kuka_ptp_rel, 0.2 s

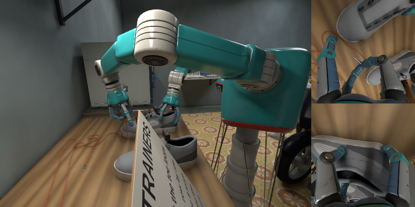R joints 92 8 -82 86 80 -58 -72, 369 172 54, 9 39 -92, -99 16 -3, 91, tips 0 -57 123, 59 0 124, 0 48 123, -54 0 123. L joints 95 70 -100 84 -61 81 -97, 478 362 116, -18 -11 -98, -53 -83 20, 0, tips 0 6 111, 78 0 121, 0 -7 111, -78 0 121. Torso joints 458. Base. Camera 100 817 364, 43 -85 -30, -89 -45 -3

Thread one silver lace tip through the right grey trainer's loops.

R: GRIP(76.6)
L: PTP_REL {A1 -1.20, A2 -6.99, A3 0.39, A4 -6.44, A5 2.76, A6 5.37, A7 -12.85}
